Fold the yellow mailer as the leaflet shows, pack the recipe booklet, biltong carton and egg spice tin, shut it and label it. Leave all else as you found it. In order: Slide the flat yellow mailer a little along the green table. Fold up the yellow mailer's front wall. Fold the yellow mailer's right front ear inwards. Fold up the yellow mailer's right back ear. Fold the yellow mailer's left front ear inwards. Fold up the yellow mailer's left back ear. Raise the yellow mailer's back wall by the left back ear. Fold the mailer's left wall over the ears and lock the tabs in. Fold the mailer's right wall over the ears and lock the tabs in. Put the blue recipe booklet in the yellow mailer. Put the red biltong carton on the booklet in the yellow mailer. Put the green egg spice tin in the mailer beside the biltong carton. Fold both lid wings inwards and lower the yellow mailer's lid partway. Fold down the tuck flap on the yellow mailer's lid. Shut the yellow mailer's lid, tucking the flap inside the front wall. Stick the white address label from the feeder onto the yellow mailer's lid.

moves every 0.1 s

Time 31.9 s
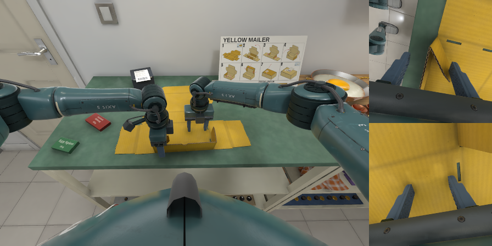C548 R516630357499600500600501508060e570555311 L482619327500600500492500600064e411551304 E500548

L512502501500500500460
L505502503500500499460
L501502503499500499463
hold
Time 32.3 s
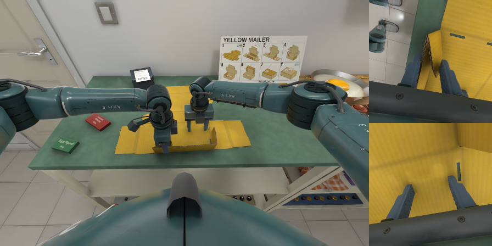C548 R516630357500600500600501508060e570555311 L485619327501600500492500600028e414551305 E500548

hold
hold
hold
L499502502500500500515
hold
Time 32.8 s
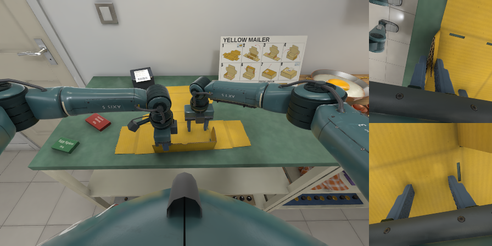C548 R516630357499600500600501508060e570555311 L485619327501600500492500600015e414551305 E500548

hold
hold
L500499502
L500489502
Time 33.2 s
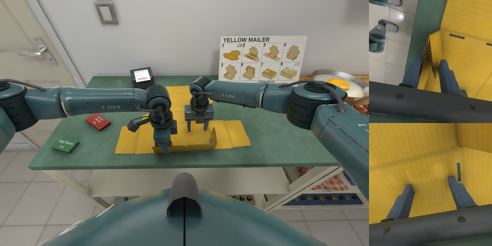C548 R516630357500600500600501508060e570555311 L485619327501600500492500600030e414551305 E500548

L500477503
L498469506
R500514501 L494469509499503500530
R500504500 L483479516499516500500
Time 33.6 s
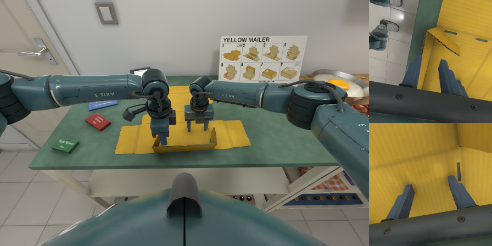C548 R516630357499600500600501508060e570555311 L484609328501600500492500600030e412546305 E500548

R498493497 L471492524500530500500
R491489489 L458499532500537500500
R485491481 L452499537500538500500
R488500482 L456499540500539500500
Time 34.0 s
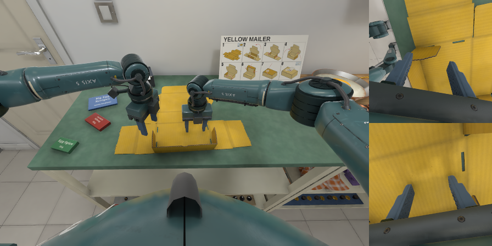C549 R513626352500600500600500508060e571552310 L468605340500600499540500592060e404543300 E500548

R495507490 L467501541500539499500
R500516496 L481506540501537498500
R501521498 L492512538502535497500
R500516499 L497521536503535496500
